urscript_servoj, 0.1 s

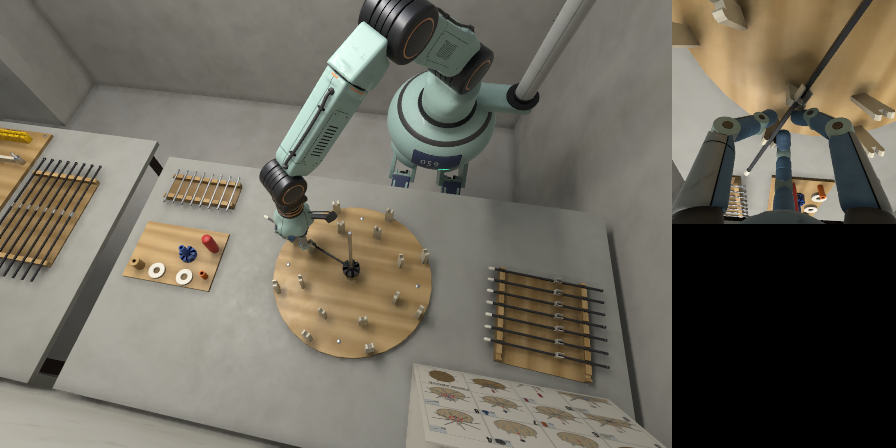R joints 38 34 93 8 45 -20, 403 -336 68, 0 -1 -100, 92 -38 0, 20, tips 0 -18 147, 15 9 147, -16 9 147. Torso joints 203. Base. Camera 795 -116 929, -46 -14 -88, -19 98 -5
servoj([0.6609, 0.5983, 1.6154, 0.1392, 0.7818, -0.3562])
rq_move(220)
set_thumb([0.000, -0.018, 0.147])
set_index([0.015, 0.009, 0.147])
set_middle([-0.016, 0.009, 0.147])
set_torso([0.203])
set_base([0.000, 0.000, 0.0000])

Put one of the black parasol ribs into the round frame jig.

servoj([0.6621, 0.5617, 1.6127, 0.1342, 0.8200, -0.3505])
rq_move(219)
set_index([0.016, 0.009, 0.147])
